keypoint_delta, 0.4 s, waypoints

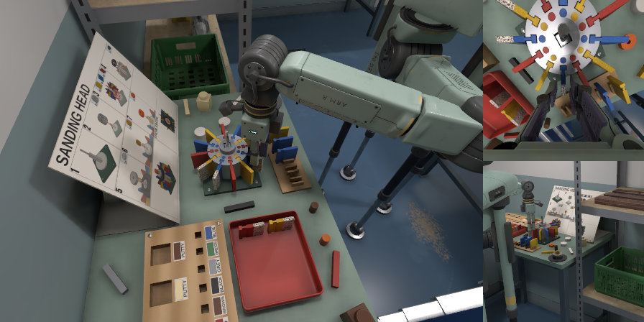R 36 499 402, 0 100 1, 33 -1 95, 22. Base. Camera 1392, 0 79 61, 100 0 0

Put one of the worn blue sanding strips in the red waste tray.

R500511500500501500500501500 B500500500
